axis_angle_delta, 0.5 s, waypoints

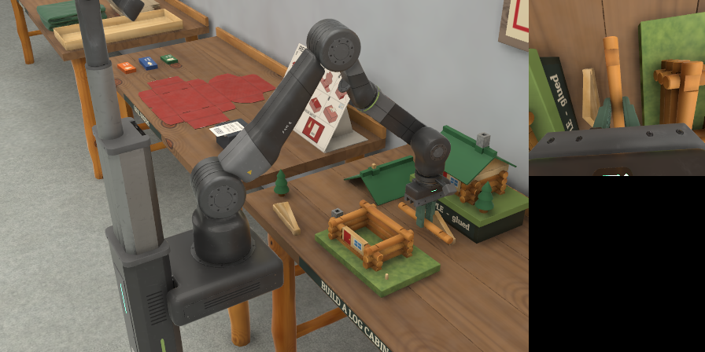R 573 -175 66, 1 0 -100, -100 1 -1, 19. Base. Camera -432 -1228 1036, 39 77 -50, 88 -47 -4

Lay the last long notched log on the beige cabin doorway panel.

position: -9.7 1.7 5.9; rotation: 0.00 0.41 0.91 1.1; gripper: 0.0
base: 0.0 0.0 0.0
